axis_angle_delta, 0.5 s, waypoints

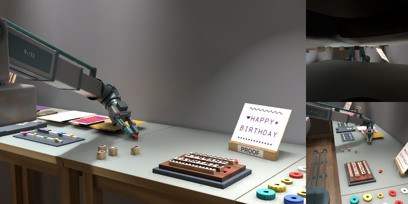R 664 9 25, -27 -82 -50, 95 -32 0, 12. Base. Camera -537 -1039 381, 77 61 -15, 62 -78 0

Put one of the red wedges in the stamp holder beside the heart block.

position: -1.4 -4.3 6.2; rotation: 0.94 -0.26 0.21 7.4; gripper: 0.7
base: 0.0 0.0 0.0
